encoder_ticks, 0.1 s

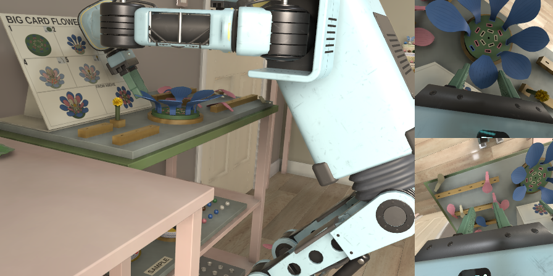R joints 151 45 -90 115 118 -100 -105, 415 -187 1061, 1 0 -100, 4 100 0, 40. L joints 121 20 -91 67 -61 99 -108, 530 92 888, -47 -21 -86, -38 92 -1, 62. Torso joints 343. Base. Camera -219 1121 1085, 44 -86 -25, -88 -47 5
3771,2556,1023,3354,3391,912,852,40,3425,2279,1017,2816,1359,3175,817,62,343,0,0,2048

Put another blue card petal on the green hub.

3772,2556,1023,3354,3391,912,852,40,3426,2280,1017,2819,1360,3175,820,59,343,0,0,2048
